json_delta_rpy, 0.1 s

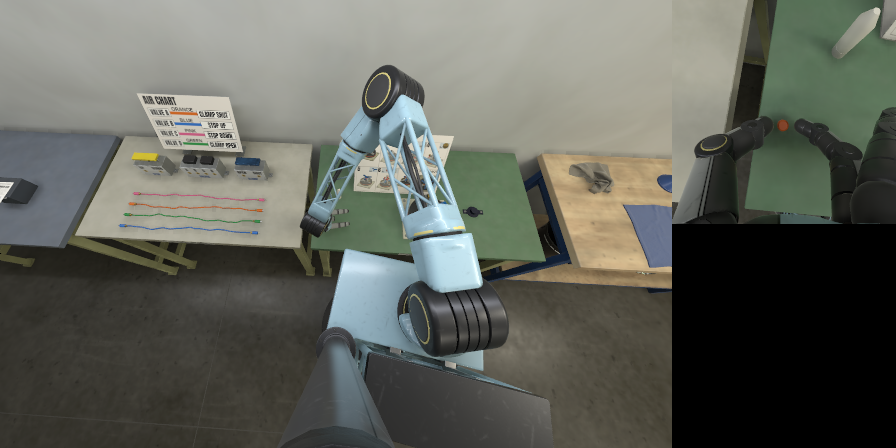R 420 389 41, 45 8 -89, 27 -96 5, 28, tips 0 -26 176, 30 123 158, 0 24 178, -30 124 157. Camera -3 216 1071, 37 9 -92, 23 -97 0

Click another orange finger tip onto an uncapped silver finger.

{"arm": {"position": {"x": 0.2, "y": -0.2, "z": -2.4}}}
